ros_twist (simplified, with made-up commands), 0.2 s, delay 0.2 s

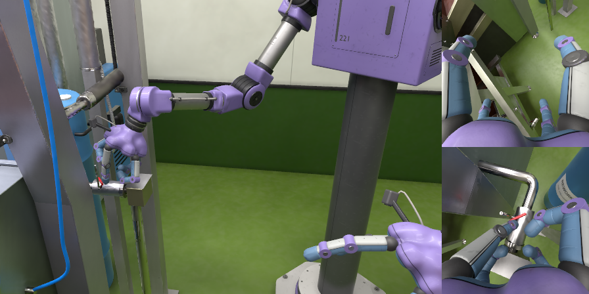R 753 -428 831, 48 -20 -85, -87 -21 -44, 18, tips 0 -4 180, 34 0 132, 0 35 132, -34 0 132. L 680 330 897, 45 -58 -68, -78 -62 1, 195, tips 0 110 179, 110 0 179, 0 -110 179, -110 0 179. Camera 1165 512 1413, -62 -65 -44, -73 69 0

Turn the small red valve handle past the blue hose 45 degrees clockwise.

right_twist: {linear: {x: -0.161, y: 0.115, z: 0.114}, angular: {x: -0.08, y: -0.20, z: 0.00}}
right_gripper: {position: 0.017}
right_thumb: {thumb_x: 0.000, thumb_y: 0.036, thumb_z: -0.015}
right_index: {index_x: 0.000, index_y: 0.000, index_z: 0.000}
right_middle: {middle_x: 0.000, middle_y: 0.000, middle_z: 0.000}
right_ring: {ring_x: 0.000, ring_y: 0.000, ring_z: 0.000}
left_twist: {linear: {x: 0.001, y: -0.001, z: 0.000}, angular: {x: 0.00, y: 0.00, z: 0.00}}
left_gripper: {position: 0.195}
left_thumb: {thumb_x: 0.000, thumb_y: 0.000, thumb_z: 0.000}
left_index: {index_x: 0.000, index_y: 0.000, index_z: 0.000}
left_middle: {middle_x: 0.000, middle_y: 0.000, middle_z: 0.000}
left_ring: {ring_x: 0.000, ring_y: 0.000, ring_z: 0.000}
